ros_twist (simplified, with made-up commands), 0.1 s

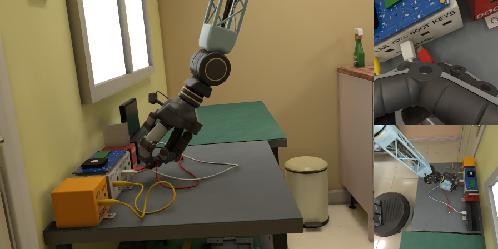R 889 -166 849, 61 -7 -79, -58 -72 -38, 0, tips 0 -13 162, 30 -54 60, 0 7 173, -30 -25 119. Camera 1006 782 1126, -22 -96 -20, -97 24 -10

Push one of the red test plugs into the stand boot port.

twist: {linear: {x: 0.003, y: -0.009, z: -0.004}, angular: {x: 0.18, y: -0.16, z: -0.31}}
gripper: {position: 0.000}
thumb: {thumb_x: 0.000, thumb_y: 0.000, thumb_z: 0.000}
index: {index_x: 0.000, index_y: 0.000, index_z: 0.000}
middle: {middle_x: 0.000, middle_y: 0.000, middle_z: 0.000}
ring: {ring_x: 0.000, ring_y: 0.000, ring_z: 0.000}
